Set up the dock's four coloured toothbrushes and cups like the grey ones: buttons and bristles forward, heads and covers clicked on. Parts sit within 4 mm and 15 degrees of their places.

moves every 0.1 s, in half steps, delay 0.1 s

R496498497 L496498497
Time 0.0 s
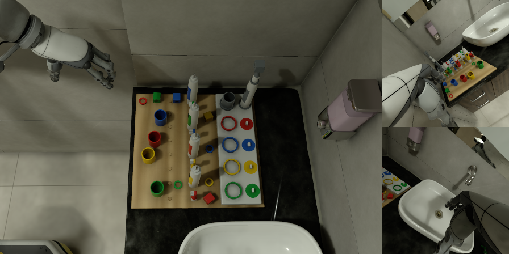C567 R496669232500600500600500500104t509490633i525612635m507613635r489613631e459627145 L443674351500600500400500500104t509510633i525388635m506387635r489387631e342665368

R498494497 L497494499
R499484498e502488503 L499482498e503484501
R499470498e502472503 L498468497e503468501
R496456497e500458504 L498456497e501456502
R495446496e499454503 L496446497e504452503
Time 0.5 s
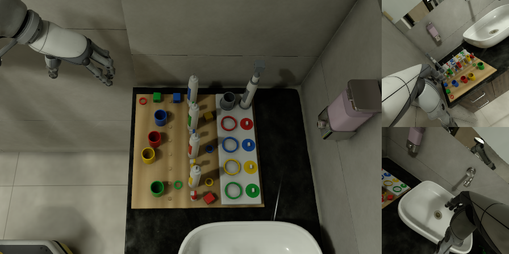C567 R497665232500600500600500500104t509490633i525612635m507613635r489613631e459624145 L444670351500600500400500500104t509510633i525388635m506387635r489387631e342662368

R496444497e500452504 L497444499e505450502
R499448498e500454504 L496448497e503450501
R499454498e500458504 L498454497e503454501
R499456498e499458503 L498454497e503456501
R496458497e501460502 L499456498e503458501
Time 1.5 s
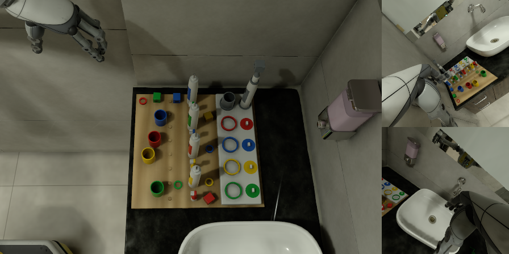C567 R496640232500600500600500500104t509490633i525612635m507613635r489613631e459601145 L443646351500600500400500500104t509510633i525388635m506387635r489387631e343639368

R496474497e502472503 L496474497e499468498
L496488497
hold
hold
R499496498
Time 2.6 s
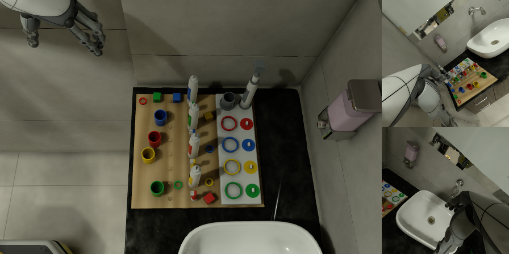C567 R496636232500600500600500500104t509490633i525612635m507613635r489613631e459595145 L443642351500600500400500500104t509510633i525388635m506387635r488403632e342633368

Lr501539446
Lr502513463
hold
Lr501501493
L498500497t501496501i500503501m500502500r500500495
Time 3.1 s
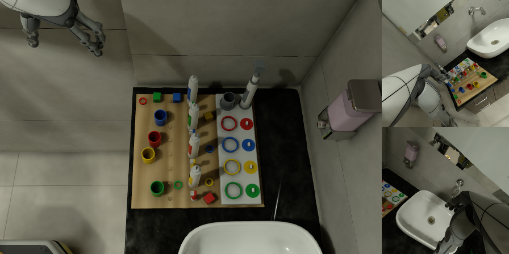C567 R496636232500600500600500500104t509490633i525612635m507613635r489613631e459595145 L443642351500600500400500500104t509510633i526388635m506387635r489457576e342633368

L505512493t501493501i500506501m500506500
L513530486500498500500t502490500i500509500m500509500
L522548478500496500500t502490500i500510500m500510500
L529560474502494499500t502490500i500509499m500510500
L535572469501494497500t502490500i500510500m500511500
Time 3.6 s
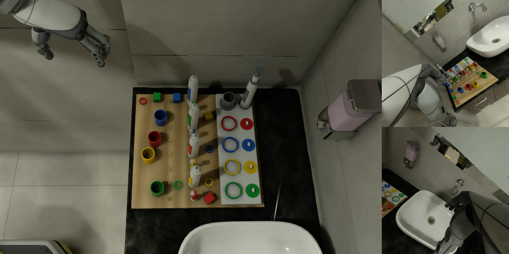C567 R496636232500600500600500500104t509490633i525612635m507613635r489613631e459595145 L447650348499600500400499498083t511498634i526399636m506398635r489457571e343634368

L536578466499494498500t502490500i500510500m500511500
L538582465499494498500t502489500i500511500m500511500
L539582467501494497500t502490500i500511500m500511500
L539584467501494497500t500495500i500503500m500503500
L538584465499492498500t502477496i499511499m500511498r500499498
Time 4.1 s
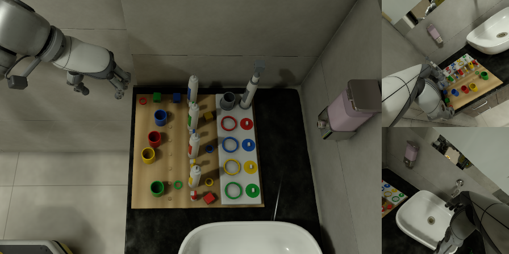C567 R496636232500600500600500500104t509490633i525612635m507613635r489613631e459595145 L457671340500600500400500493051t513482634i526416636m506415635r489457571e350640367

L540582464500492500500t500501500i500502500m500502500r500499500
L540582464502494499500t500502500i500502500m500503500
L540582466501494497500r500500501
L539582467499494498500
L539582467499494498500
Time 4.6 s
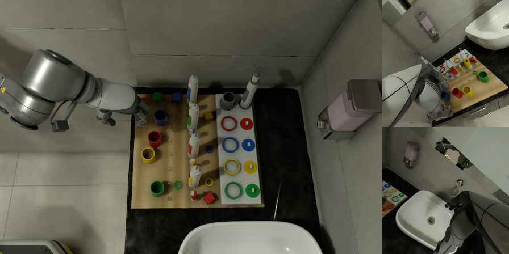C567 R496636232500600500600500500104t509490633i525612635m507613635r489613631e459595145 L468693332499600500401500486044t514480634i525419635m506419635r489456571e360655362

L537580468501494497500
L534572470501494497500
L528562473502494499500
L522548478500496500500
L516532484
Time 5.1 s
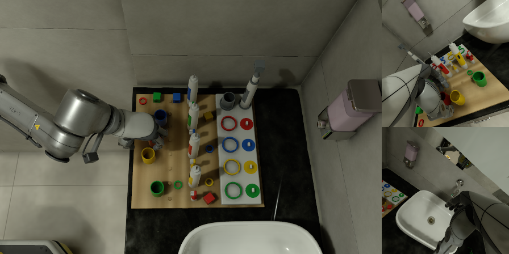C567 R496636232500600500600500500104t509490633i525612635m507613635r489613631e459595145 L477712325499600500402499481045t514480634i525419635m506419635r489456571e369670352

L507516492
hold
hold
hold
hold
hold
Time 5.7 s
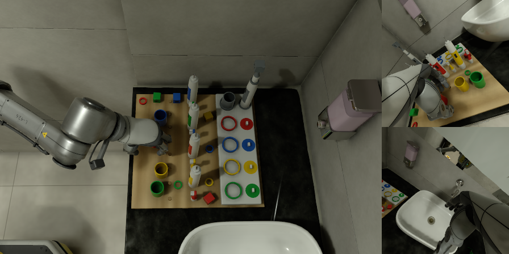C567 R496636232500600500600500500104t509490633i525612635m507613635r489613631e459595145 L479715324500600500402500481045t514480634i525419635m506419635r489456571e371674349

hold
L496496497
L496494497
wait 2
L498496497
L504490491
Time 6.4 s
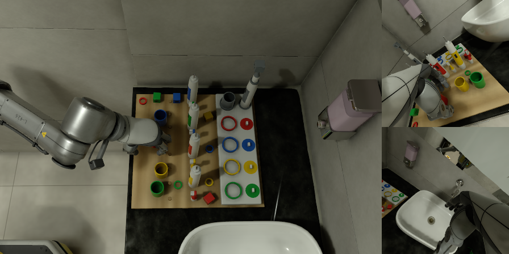C567 R496636232500600500600500500104t509490633i525612635m507613635r489613631e459595145 L479715323500600500402500481045t514480634i525419635m506419635r489456571e371673349

L511484482
L518480474
L522482469
L525492467
L524506468
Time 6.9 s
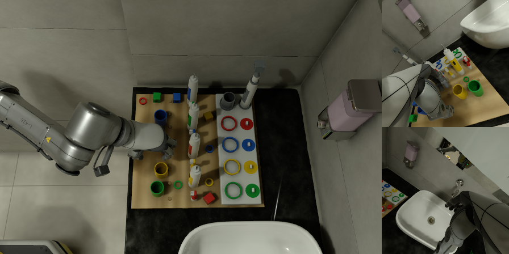C567 R496636232500600500600500500104t509490633i525612635m507613635r489613631e459595145 L483712318500600500402500481045t514480634i525419635m506419635r489456571e376674347

L519512473
L515514478
L509508488
L502502495
hold
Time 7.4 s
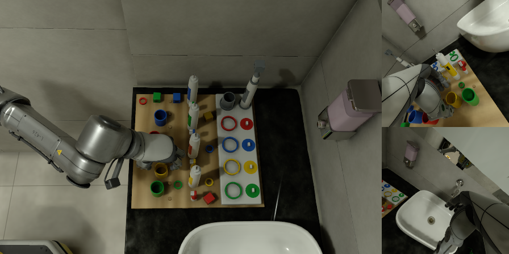C567 R496636232500600500600500500104t509490633i525612635m507613635r489613631e459595145 L488715314500600500402500481045t514480634i525419635m506419635r489456571e382677343

hold
hold
L498508497
L499520498
L497528499
L497528499
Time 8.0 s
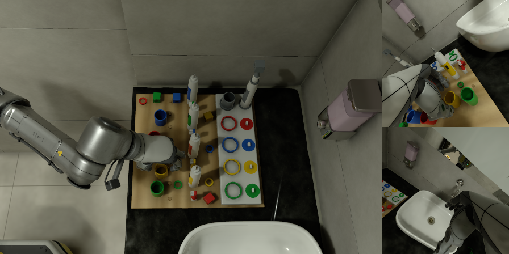C567 R496636232500600500600500500104t509490633i525612635m507613635r489613631e459595145 L488717313500600500402500481045t514480634i525419635m506419635r489456571e381678342

L496522497
L497514499
L499506498
hold
hold
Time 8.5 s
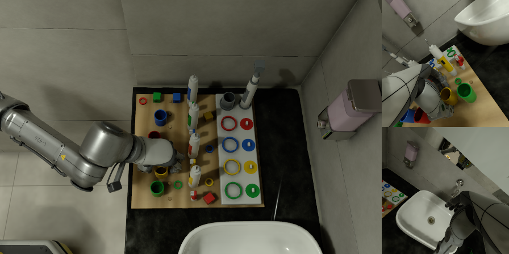C567 R496636232500600500600500500104t509490633i525612635m507613635r489613631e459595145 L488722314500600500402500481045t514480634i525419635m506419635r489456571e380680341

hold
Lt500497500i500503500m500503500
Lt501496500i500505500m500504500
Li500505500m500504500
Lt501497500i500505500m500504500
Lt500497500i500505500m500504500
Lt500497501i500505500m500504500
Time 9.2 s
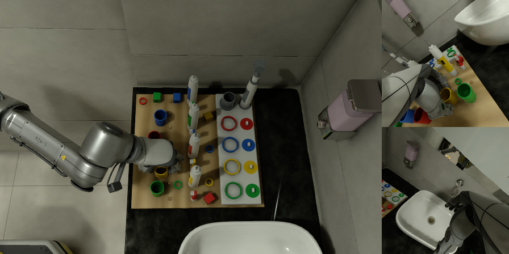C567 R496636232500600500600500500104t509490633i525612635m507613635r489613631e459595145 L488722314500600500402500481036t514476634i525424635m506424635r489456571e380680341

Lt500497501i500505500m500504500
Lt500502500i500501500m500504500
Lm500504501
Li500499499m500505500
Lt500496500i500502500m501500500
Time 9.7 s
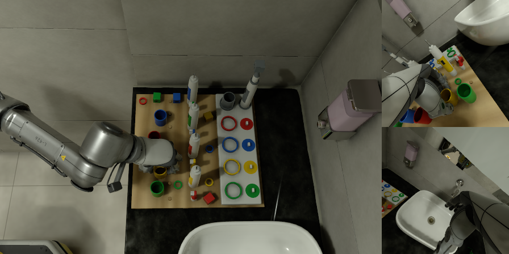C567 R496636232500600500600500500104t509490633i525612635m507613635r489613631e459595145 L488722314500600500402500481031t514476634i526428636m506429635r489456571e380680341

Lt501491499i500504499m500501498r500500499
Lt501490499r500500497
Lt501492499i499504499m500503499
L498490497t500492498i499505499m500504499r500500497
L499476498t500491498i499506499r500500497
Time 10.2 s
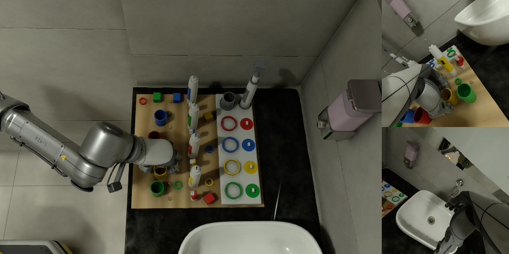C567 R496636232500600500600500500104t509490633i525612635m507613635r489613631e459595145 L488722314500600500402500481029t515474634i526429635m507430635r489456569e380680341

L502456499t500490498r500500497
L506440499t501489498i499507498m500505498r500500497
L513422499t501489498r500499497
L525406500t501489498r500499497
L534398499t501488497i499507498r500499497
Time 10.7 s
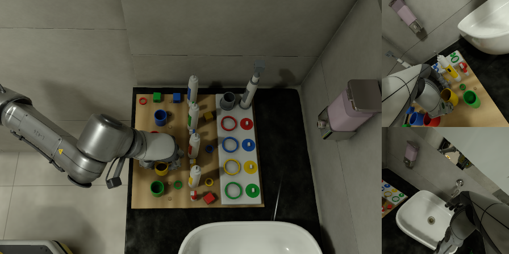C567 R496636232500600500600500500104t509490633i525612635m507613635r489613631e459595145 L489711314500600500402500481028t515474634i526429635m507431635r489456564e384676343

L542398502t501487497
L551412501t501487497r500499498
L561432503t501487497
L573458503t501487497i499508498r500499499
L585486505t501486497m500505498
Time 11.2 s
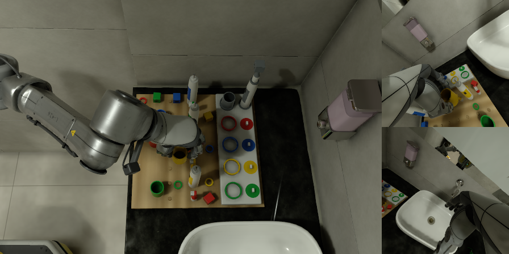C567 R496636232500600500600500500104t509490633i525612635m507613635r489613631e459595145 L502688314500600500402500481027t515474634i526429635m507431635r489454561e400667344

L592512506t501486497m500506498
L593536503t501485497
L586556502t501485497
L573572503t501486497
L555582504t501486497i498509498
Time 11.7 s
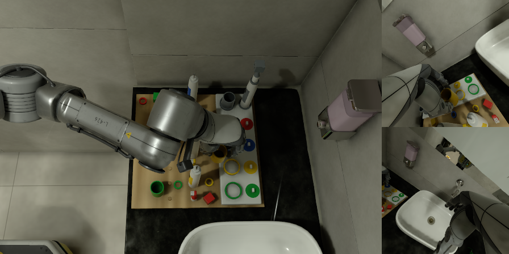C567 R497636232500600500600500500104t509490633i525612635m507613635r489613631e459595145 L525693316498600500402498481027t515473634i526429635m507431635r489454560e417663335

L537584500t501486497
L521574500t501486497e513514470
L508558498t501486497
L499538498t501485497m499505499
Lt501485497
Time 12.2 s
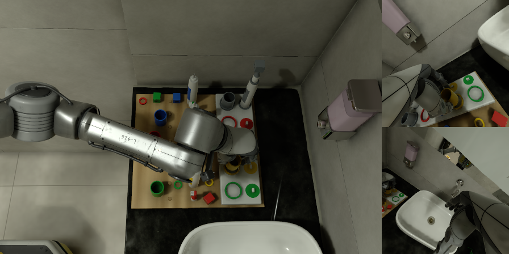C567 R496636232500600500600500500104t509490633i525612635m507613635r489613631e459594145 L535712317499600500402499481027t515474634i526429636m507431635r489454560e422666326

Lt501485497
Lt501486496
Lt500486496
Lt500486496
Lt500486497
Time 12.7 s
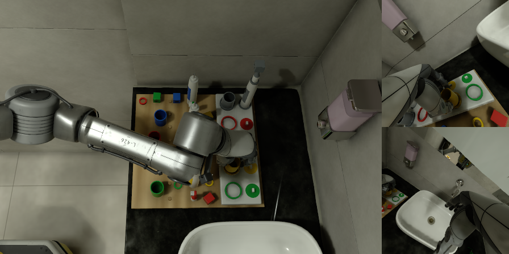C567 R496636232500600500600500500104t509490633i525612635m507613635r489613631e459594145 L535714317500600500402500481027t515473634i526429636m506431635r489454560e422667326

L499498498t500486497
L501498502497500502500t500486497
L501498502t500486497
L501500502t500486497
L499504498t500486497
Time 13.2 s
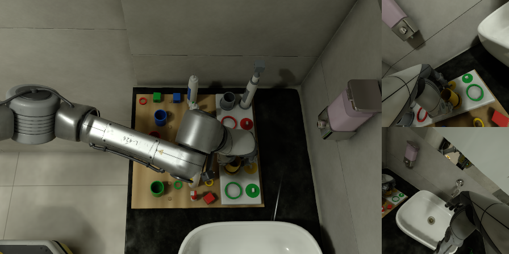C567 R496636232500600500600500500104t509490633i525612635m507613635r489613631e459594145 L535715317499600498402498481027t515474634i526429636m506431635r489454560e422667326

L498508497t500486497
L496510497t500486497
L496510497t500486497
L497506499t500486497
Lt500486497
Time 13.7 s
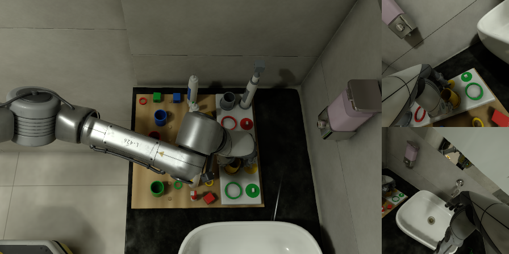C567 R496636232500600500600500500104t509490633i525612635m507613635r489613631e459594145 L535718317499600498402498481027t515474634i526429636m506431635r489454560e422667325

L498498497t499486497
Lt499486497
Lt499486496
Lt499486496
L497496499t499486496
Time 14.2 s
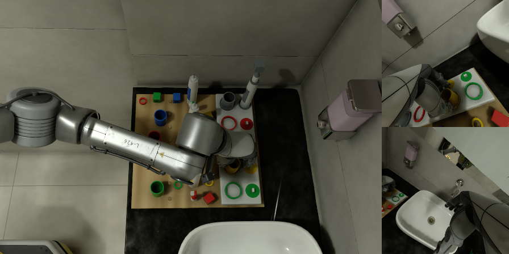C567 R496636232500600500600500500104t509490633i525612635m507613635r489613631e459594145 L535718317499600498402498481027t515474634i526429636m506431635r489454560e422668325

L497490499t499486497
L497482499t499486497
L496478497t499486497
L496480497t499486497i499509497
Lt499486497
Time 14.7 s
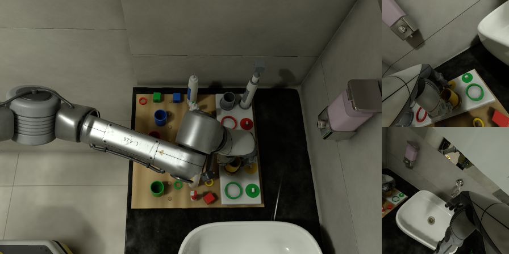C567 R496636232500600500600500500104t509490633i525612635m507613635r489613631e459594145 L535715317499600498402499481027t515474634i526429636m506431635r489454560e422667325

L499494498t499486497
L499496498498500501500t499485497
Lt499485497m501504499
Lt499485497
Lt499485497
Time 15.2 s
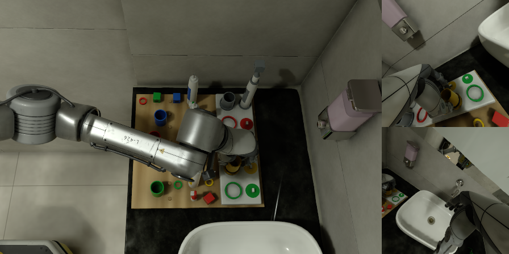C567 R496636232500600500600500500104t509490633i525612635m507613635r489613631e459594145 L535714317498600498402498481027t515474634i526430635m507431636r489454560e423666326

L496498497502500499500t498486497
L496500497507500496500t499486497
L497502495510500494500t499486497
L497508495509500495500t499485497
L497512495t499485497
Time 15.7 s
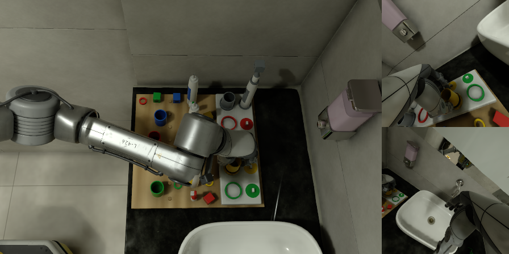C567 R496636232500600500600500500104t509490633i525612635m507613635r489613631e459594145 L535715317501600502402501481027t515474634i526430635m507431636r489454560e422667325

L496512497t499485497
L496508497t499486496m499505498
L497504499t499486496
Lt499485496
Lt499486497
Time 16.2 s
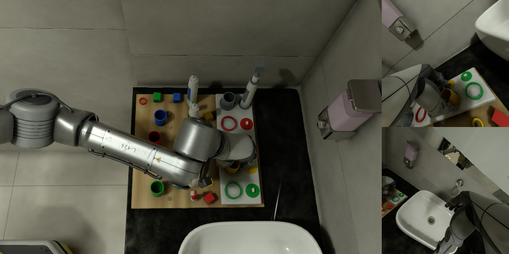C567 R496636232500600500600500500104t509490633i525612635m507613635r489613631e459594145 L535718317501600503402502481027t515474634i526430635m506431635r489454560e421669324

Lt499486497
Lt499489498i499507499m500503499
Lt500496500i500502500m500501500
Lt500500499i500499500m500499500
Lt500501500
Lm500499500
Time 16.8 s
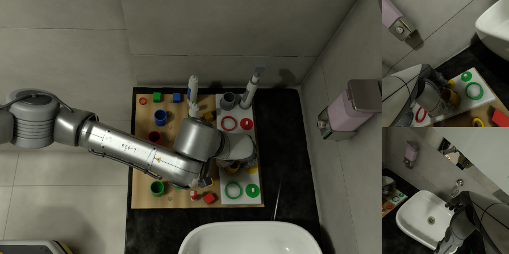C567 R496636232500600500600500500104t509490633i525612635m507613635r489613631e459594145 L535718317501600503402502481030t514475634i526428636m506430636r489454560e421669324

Lt500501500i500499500m500499500
Lt500502500i500497500m500497500
Lt499506500i500492500m500492500r500501503
Li500492500m500490500r500502506
Lt500503500r500503507
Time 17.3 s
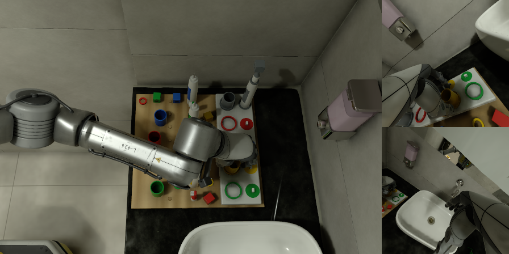C567 R496636232500600500600500500104t509490633i525612635m507613635r489613631e459594145 L535718317501600503402502481040t514479634i526423636m506424636r489454562e421669324

Lt500499500i499498500r500502507
Lr500501505
L498494497
L498476497
L496454497r500500501
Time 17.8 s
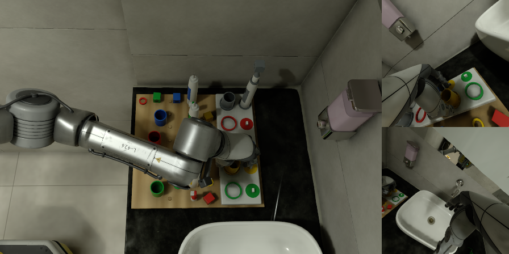C567 R496636232500600500600500500104t509490633i525612635m507613635r489613631e459594145 L535717317501600503402502481045t514480634i525419636m506419636r489457570e421669324

L490432499
L482422496
L461424496
L439432493e470490540
L418436489498500501500e457494547
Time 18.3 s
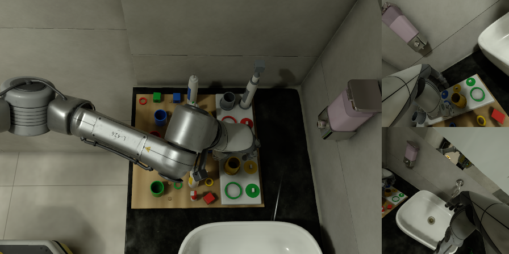C567 R497636231500600500600500500104t509490633i525612635m507613635r489613631e459594145 L530701317502600503402503481045t514480634i525419636m506419636r489457571e420666330

L407436486
L402438481497500504500
L403444479
L408464476497500504500
L416486473
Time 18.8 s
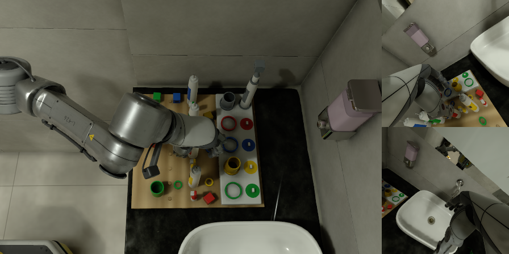C567 R496636232500600500600500500104t509490633i525612635m507613635r489613631e459595145 L507685313502600502402502481045t514480634i525419636m506419636r489457571e406665341

L427516472
L439542472
L449572471497500504500
L458588471
L466596473
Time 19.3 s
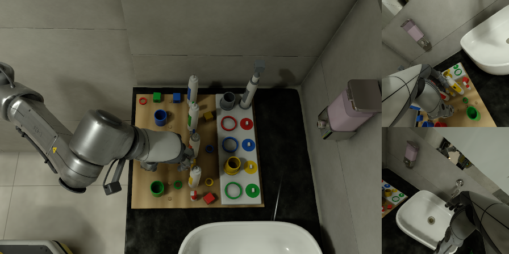C567 R496636232500600500600500500104t509490633i525612635m507613635r489613631e459595145 L491695306500600500402500481045t514480634i525419636m506419636r489457571e394672343

L470588475
L477570479e471526484
L482550485
L491524491
L495508496
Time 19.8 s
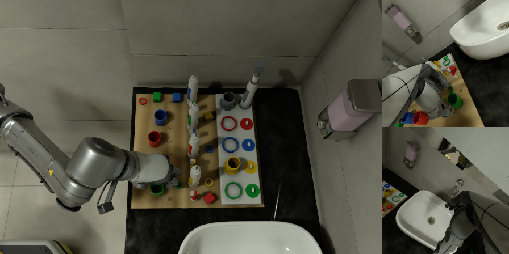C567 R496636232500600500600500500104t509490633i525612635m507613635r489613631e459594145 L485714301500600500402500481045t514480634i525419636m506419636r489457571e384680339

hold
hold
hold
L497510499
L497522499
L499528498
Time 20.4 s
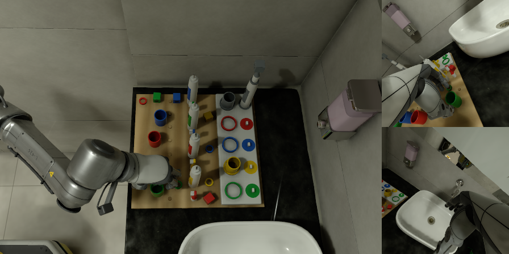C567 R496636232500600500600500500104t509490633i525612635m507613635r489613631e459594145 L485716301500600500402500481045t514480634i525419636m506419636r489457571e383681338

L499526498499500498500
L499522498
L497516499
hold
hold
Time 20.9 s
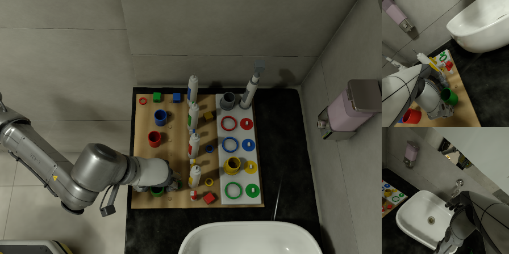C567 R496636232500600500600500500104t509490633i525612635m507613635r489613631e459594145 L485722301500600500402500481045t514480634i525419636m506419636r489457571e381683336

hold
Lt501496500i500504500m500504500
Lt501495500i500506500m500506500
Lt501495500
Lt501495500i500506500m500506500
Li500506500m500506500
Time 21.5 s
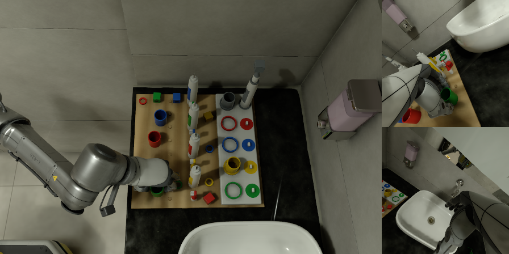C567 R496636232500600500600500500104t509490633i525612635m507613635r489613631e459595145 L485722301500600500402500481034t514475634i525425636m506424636r489457571e381683336

Lt501496500i500506500m500506500
Lt500501500i500500499m500506500
Lt500498499i500503499m500502499
Lt501491498i499505499m500503498r500500499
Lt502485497i499507499m500504498r500500497
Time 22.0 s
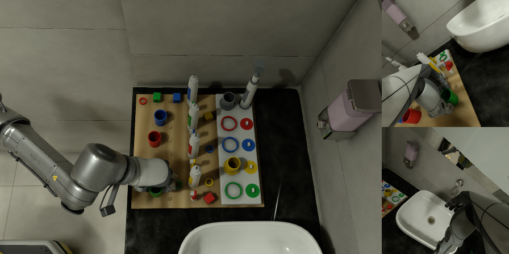C567 R496636232500600500600500500104t509490633i525612635m507613635r489613631e459595145 L485722301500600500402500481030t514475634i526428635m506430636r489457571e381683336

L499490498t501487498
L499476498t501489498r500500497
L503458494t501489498i499507498r500500497
L509440488t501489497r500500497
L523424480t501488497r500500497
